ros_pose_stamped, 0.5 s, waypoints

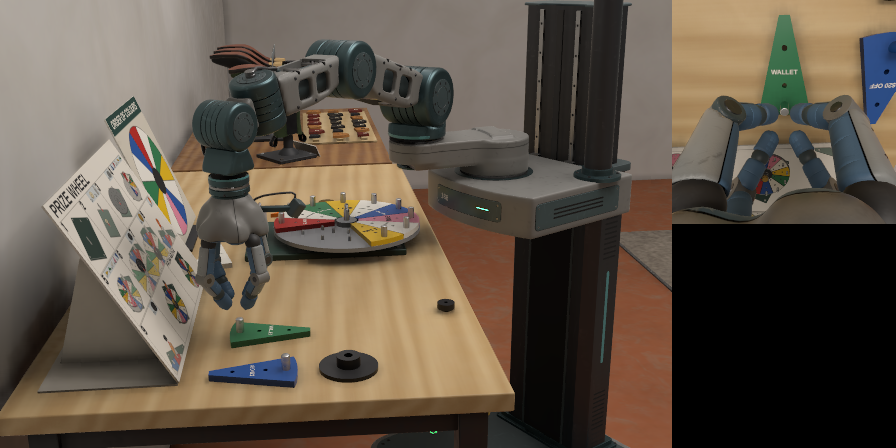R 718 138 72, 0 -1 -100, 98 21 -1, 25, tips 0 -22 158, 22 0 158, 0 22 157, -22 0 157. Base. Camera 1230 1215 552, -52 -80 -30, -83 55 -3
pose: {position: {x: 0.7180, y: 0.1379, z: 0.0720}, orientation: {x: 0.627, y: 0.779, z: -0.004, w: 0.001}}
gripper: {position: 0.0246}
thumb: {thumb_x: 0.0000, thumb_y: -0.0217, thumb_z: 0.1577}
index: {index_x: 0.0223, index_y: 0.0000, index_z: 0.1575}
middle: {middle_x: 0.0000, middle_y: 0.0219, middle_z: 0.1571}
ring: {ring_x: -0.0221, ring_y: 0.0000, ring_z: 0.1572}
base: {forward: 0.0000, left: 0.0000, turn_left: 0.000}

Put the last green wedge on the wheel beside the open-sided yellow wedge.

pose: {position: {x: 0.7171, y: 0.1391, z: 0.0312}, orientation: {x: 0.625, y: 0.781, z: 0.000, w: -0.001}}
index: {index_x: 0.0224, index_y: 0.0000, index_z: 0.1575}
middle: {middle_x: 0.0000, middle_y: 0.0220, middle_z: 0.1571}
ring: {ring_x: -0.0223, ring_y: 0.0000, ring_z: 0.1572}
base: {forward: 0.0001, left: 0.0000, turn_left: 0.000}
